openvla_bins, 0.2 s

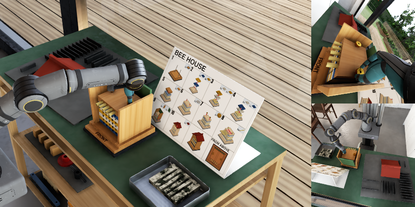R -89 -10 1596, -1 80 60, -11 -60 79, 11, tips 13 22 104, 13 56 105, 6 37 60. Base. Camera 1131, 1 -80 -60

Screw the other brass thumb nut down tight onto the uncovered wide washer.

128 128 128 128 132 131 0 128 129 128 129 127 128 128 128 126 128 128 128
